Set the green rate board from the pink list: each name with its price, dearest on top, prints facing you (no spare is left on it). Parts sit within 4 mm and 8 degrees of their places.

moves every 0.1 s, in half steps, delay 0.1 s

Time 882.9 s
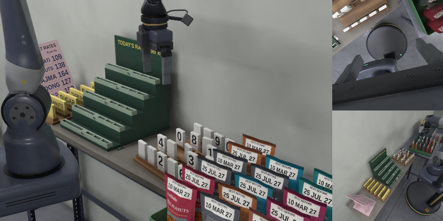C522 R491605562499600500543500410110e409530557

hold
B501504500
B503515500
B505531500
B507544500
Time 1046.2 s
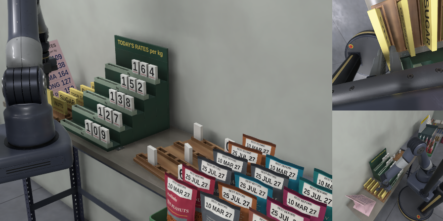C522 R378665710500600501574499567011e386546650

R527456481498570500500
R533468474498582500500
R537480474500586502500
R538488472500590502500
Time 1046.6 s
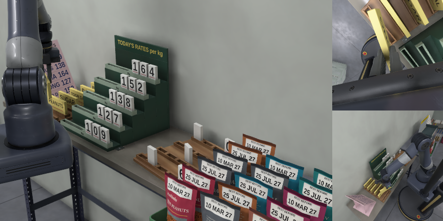C522 R384655706500600500598500520011e390540642

R538494472500590500500
R533500474498588500500
R531504474500590500500
R529510475500590500500
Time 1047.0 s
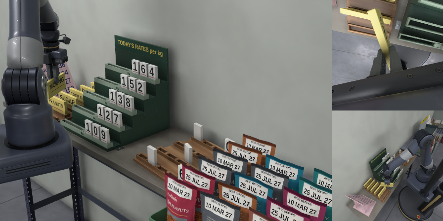C522 R391654702500600500592500462011e393539639

R529516475500588502500
R531518478500588502500
R531518480500590500500
R534514482498590500500
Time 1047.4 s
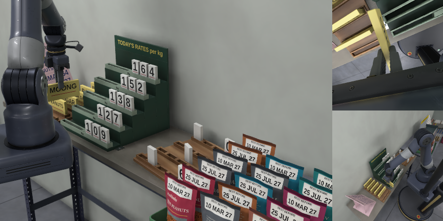C522 R398658696499600500541500409011e396538637

R536512484498590500500
R542512485500590500500
R546510486500590500500
R550506488500586500500
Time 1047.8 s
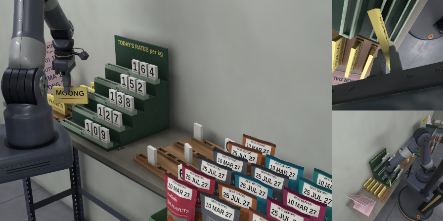C522 R405661694500600500483500401011e399539638

R552506490500580500500
R543506491500560500500
R531506494500538500500
R517502496500518498500
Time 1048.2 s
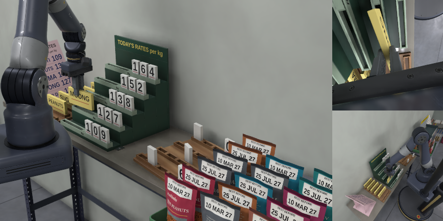C522 R416663691499600500430499429011e404539639

hold
R500498498500500500500
hold
hold
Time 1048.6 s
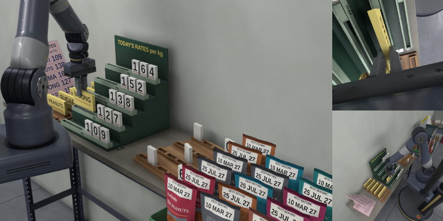C522 R418663691500600500427499432011e404540639

R500500498
R498504498
R498508500500502500500
R498508502498502500500
